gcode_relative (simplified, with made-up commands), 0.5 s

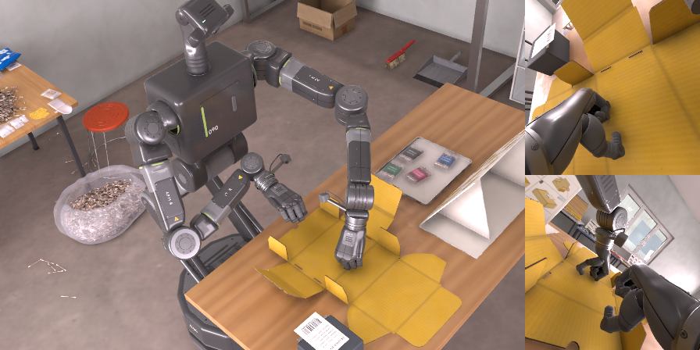R 401 -19 76, 53 -5 -85, 84 -8 53, 10, tips 17 18 106, 20 42 63, 6 43 74, -10 40 66, -21 39 60. L 545 15 -8, -6 26 -96, -27 93 26, 11, tips 16 -16 107, 21 -42 63, 6 -43 74, -10 -40 66, -21 -39 60. Base. Camera 1311 -856 1381, -59 46 -66, 69 71 -11

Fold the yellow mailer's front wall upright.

T1 G91 G1 X-2.6 Y-10.9 Z4.2 A-7.3 B-0.6 C8.8 S23.2
T1 M100 (thumb) -1.1 0.8 -0.2
T1 M100 (index) -3.1 31.2 43.0
T2 G91 G1 X0.0 Y0.0 Z0.0 A0.0 B0.0 C0.0 S10.6
